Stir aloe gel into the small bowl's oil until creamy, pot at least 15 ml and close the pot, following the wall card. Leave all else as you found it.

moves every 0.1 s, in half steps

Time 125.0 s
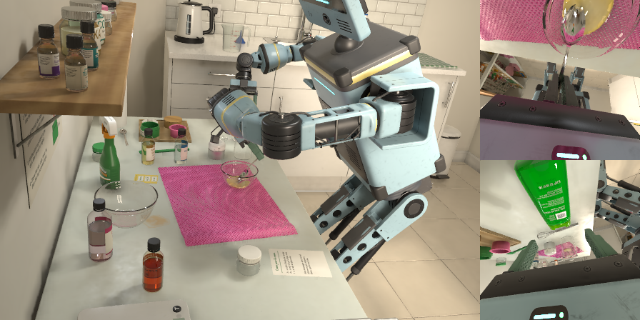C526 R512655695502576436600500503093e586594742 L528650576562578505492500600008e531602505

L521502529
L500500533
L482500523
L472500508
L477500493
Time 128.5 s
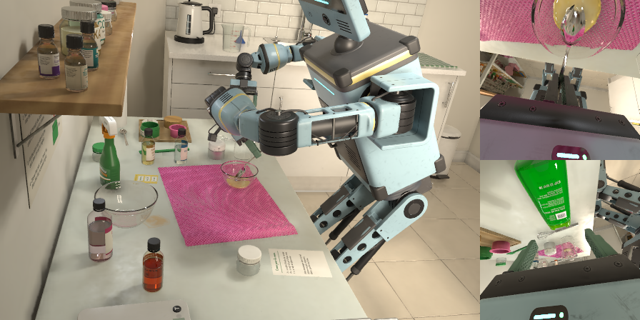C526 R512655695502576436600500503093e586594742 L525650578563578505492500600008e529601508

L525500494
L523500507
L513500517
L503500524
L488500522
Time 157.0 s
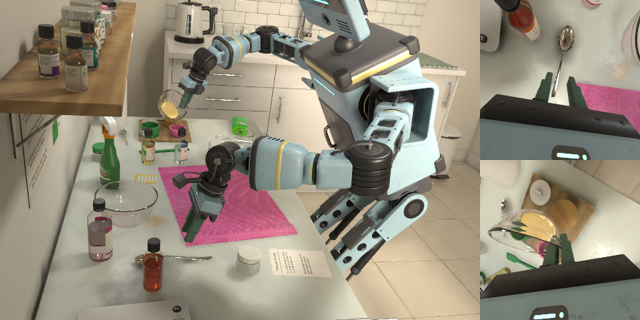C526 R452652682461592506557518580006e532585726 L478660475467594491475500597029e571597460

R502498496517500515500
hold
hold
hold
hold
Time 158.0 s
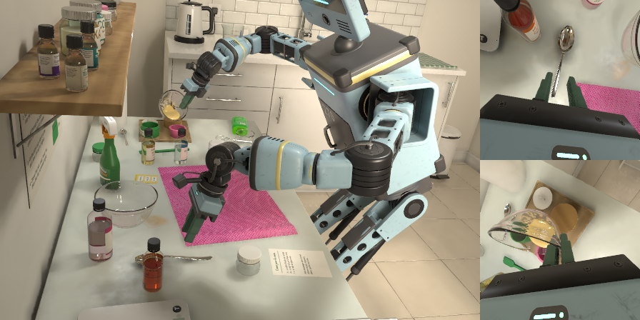C526 R453652681456589513556516582006e532585725 L478660475467594491475500597029e571597460

hold
hold
hold
hold
hold
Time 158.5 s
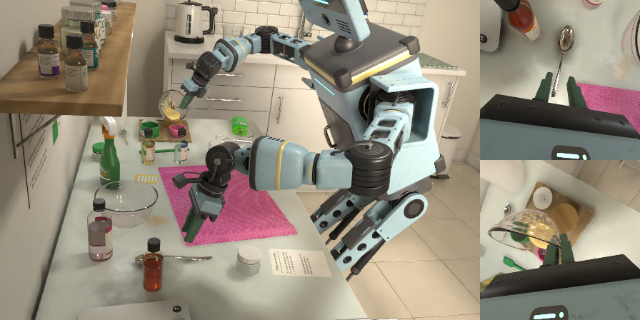C526 R453652681456589513556516582006e532585725 L478660475467594491475500597029e571597460

hold
hold
hold
hold
hold
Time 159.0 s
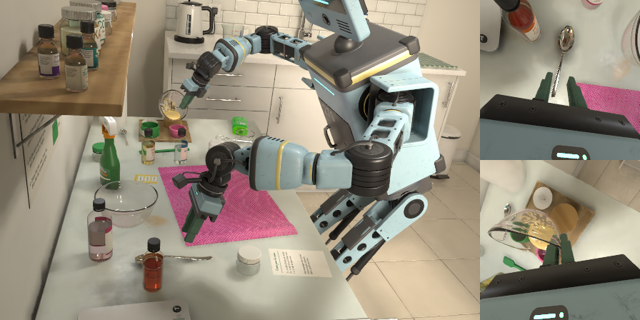C526 R453652681456589513556516582006e532585725 L478660475467594491475500597029e571597460

hold
hold
hold
hold
hold
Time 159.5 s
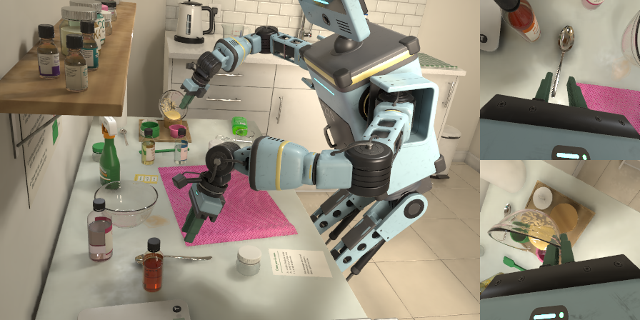C526 R453652681456589513556516582006e532585725 L478660475467594491475500597029e571597460

hold
R504498495515500512500
R506498491528500522500
R507496489531500526500
R505496490527498523500
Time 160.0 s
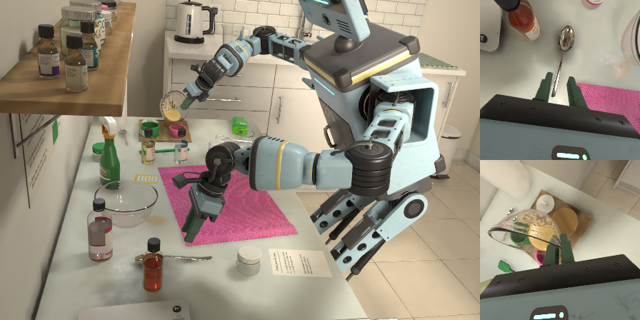C526 R454651680445579527554510583006e529586723 L478660475467594491475500597029e571597460

R506498491523498518500e479498482
R506496491521500518500
R506494491521500518500
R508496490521500518500
R506494491521500518500
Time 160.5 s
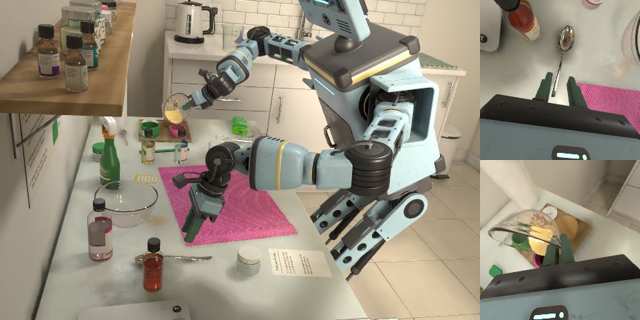C526 R455651677432561541553502585006e524587718 L478660475467594491475500597029e571597460

R509496492520500516500
R508494490520500516500
R508494490521500518500
R508494490521500518500
R506496491519500514500
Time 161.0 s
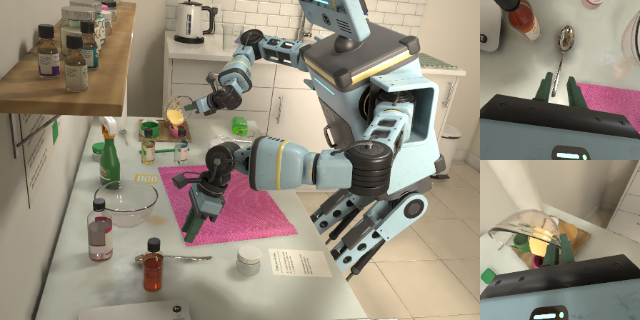C526 R458649675424541551553494584006e518590712 L478660475467594491475500597029e571597460

R504496495511500510500
R502498499
hold
hold
hold
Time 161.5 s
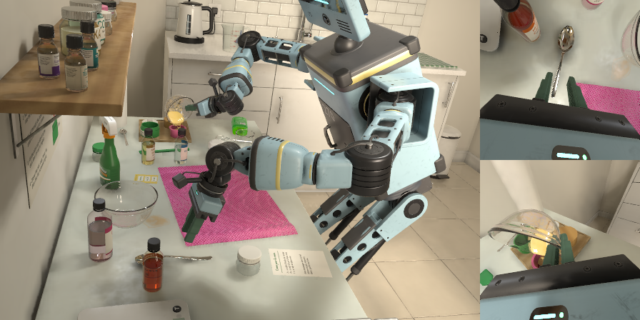C526 R458649674423535553554492584006e516591710 L478660475467594491475500597029e571597460

hold
hold
hold
hold
hold
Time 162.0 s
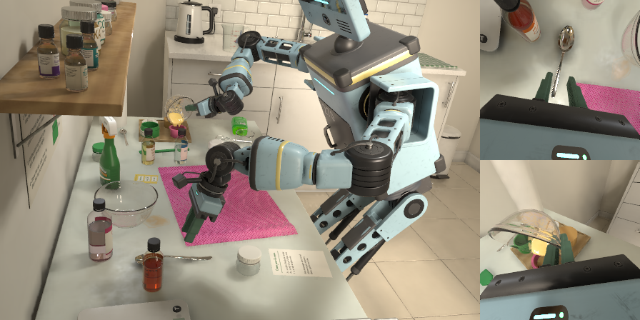C526 R458649674423535553554492584006e516591710 L478660475467594491475500597029e571597460

hold
hold
hold
hold
hold
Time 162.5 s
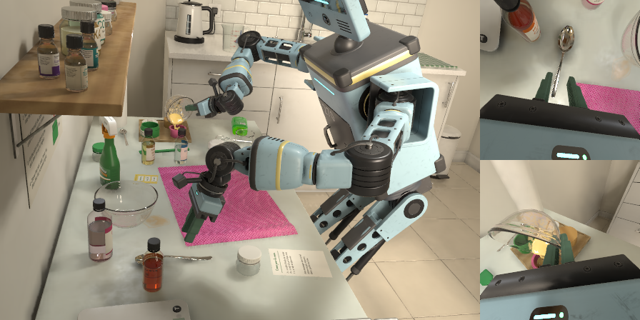C526 R458649674423535553554492584006e516591710 L478660475467594491475500597029e571597460

hold
hold
hold
hold
hold
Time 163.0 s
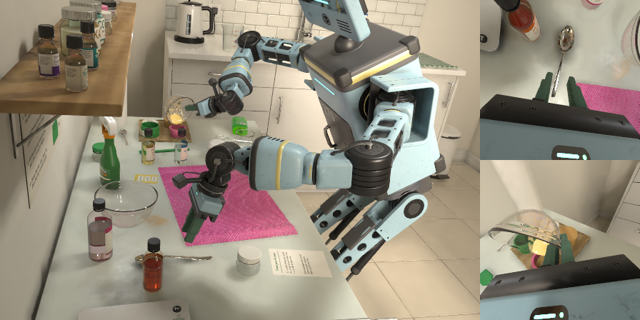C526 R458649674423535553554492584006e516591710 L478660475467594491475500597029e571597460

hold
hold
hold
hold
hold
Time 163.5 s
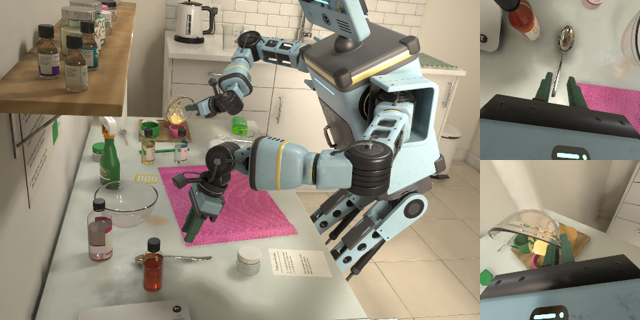C526 R458649674423535553554492584006e516591710 L478660475467594491475500597029e571597460

hold
hold
hold
hold
hold
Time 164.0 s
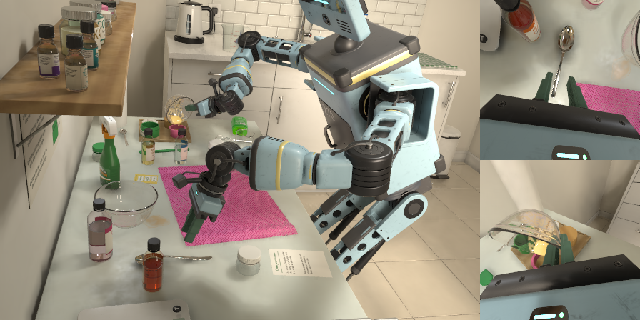C526 R458649674423535553554492584006e516591710 L478660475467594491475500597029e571597460

hold
hold
hold
hold
hold
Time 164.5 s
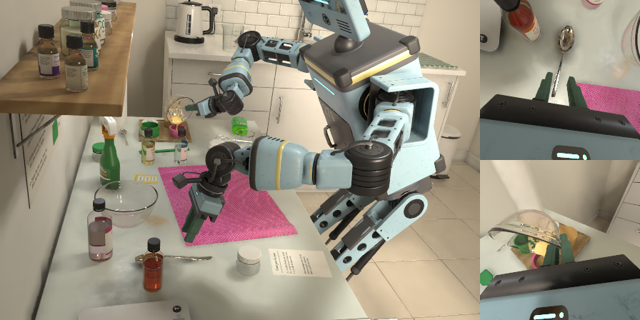C526 R458649674423535553554492584006e516591710 L478660475467594491475500597029e571597460

hold
hold
hold
hold
hold
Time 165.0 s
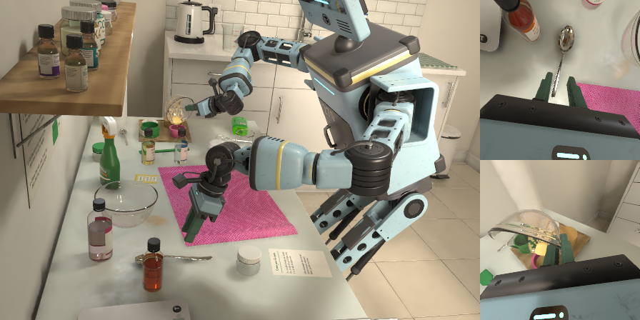C526 R458649674423535553554492584006e516591710 L478660475467594491475500597029e571597460

hold
hold
hold
hold
hold
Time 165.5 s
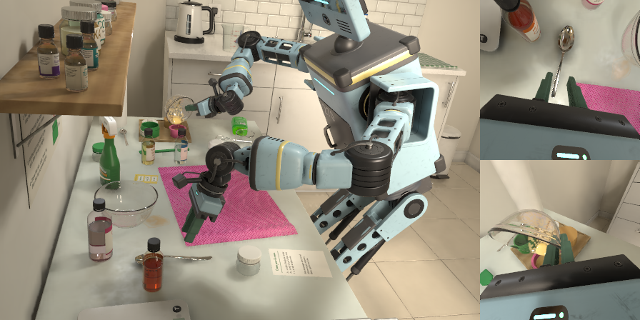C526 R458649674423535553554492584006e516591710 L478660475467594491475500597029e571597460

hold
hold
hold
hold
hold
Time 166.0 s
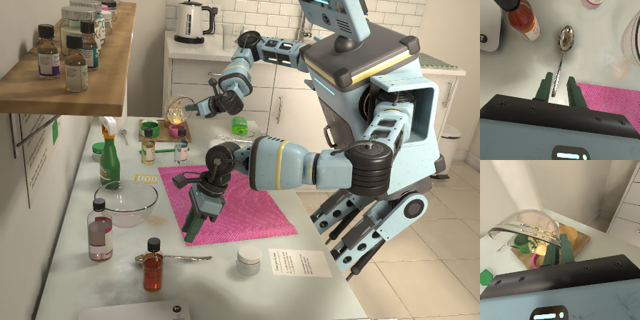C526 R458649674423535553554492584006e516591710 L478660475467594491475500597029e571597460

hold
hold
hold
hold
hold
